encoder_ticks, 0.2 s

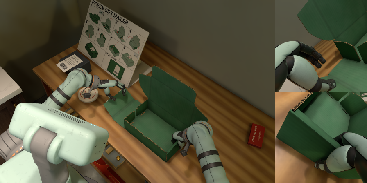R joints 62 34 -49 85 97 -85 -1, 522 -60 836, -3 -17 -98, 22 96 -18, 4, tips 9 39 103, 17 54 104, 3 57 103. L joints 19 40 8 101 98 -74 3, 526 289 898, 18 -45 -88, -83 41 -38, 36, tips 13 -15 104, 18 -64 105, 4 -64 105. Torso joints 224. Base. Camera -9 -312 1865, 48 44 -76, 66 -75 -1
2752,2438,1485,3013,3153,1077,2036,4,9,39,103,17,54,104,3,57,103,2269,2502,2142,3196,3164,1206,2077,36,13,-15,104,18,-64,105,4,-64,105,224,0,0,2048

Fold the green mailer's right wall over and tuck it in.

2752,2433,1478,3008,3149,1074,2037,0,17,66,88,17,42,99,4,52,102,2223,2504,2186,3178,3143,1247,2249,36,13,-15,104,18,-64,105,4,-64,105,224,0,0,2048
